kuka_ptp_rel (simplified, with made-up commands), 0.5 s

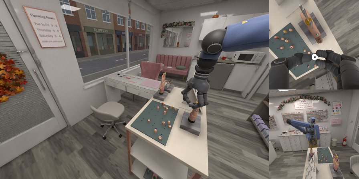R joints 136 31 -122 114 -69 33 -50, 679 -145 1068, 0 1 -100, -78 -62 -1, 9, tips 0 -17 158, 15 14 160, -15 14 160. Torso joints 569. Camera 141 26 1413, 83 30 -47, 34 -94 0

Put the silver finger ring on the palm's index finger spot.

PTP_REL {A1 3.39, A2 0.60, A3 -3.34, A4 -6.89, A5 -3.50, A6 4.25, A7 -10.55}
GRIP(6.2)
SET_torso({t1 -1.1})
